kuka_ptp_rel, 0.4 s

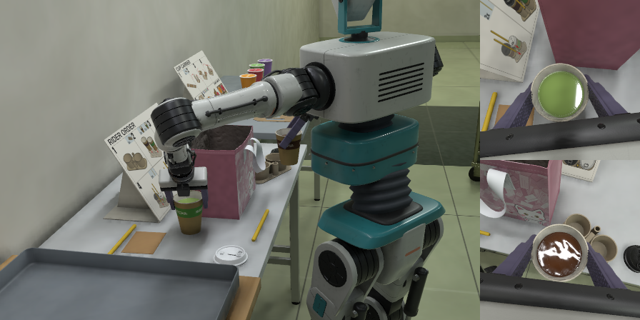R joints 61 51 -75 125 -126 61 29, 459 -82 164, 41 42 -81, 72 -70 0, 85. L joints 50 92 -86 119 -103 23 -8, 403 342 80, 47 -35 -81, -59 -81 0, 84. Torso joints 395. Base. Camera -882 1076 775, 76 -55 -36, -60 -80 -5

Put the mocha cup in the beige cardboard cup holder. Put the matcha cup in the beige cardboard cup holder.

R: PTP_REL {A1 2.49, A2 -10.41, A3 0.33, A4 -17.06, A5 3.69, A6 -1.75, A7 -7.73}
R: GRIP(80.8)
L: PTP_REL {A1 0.00, A2 0.05, A3 0.00, A4 0.08, A5 -0.10, A6 -0.01, A7 0.10}
L: GRIP(81.6)
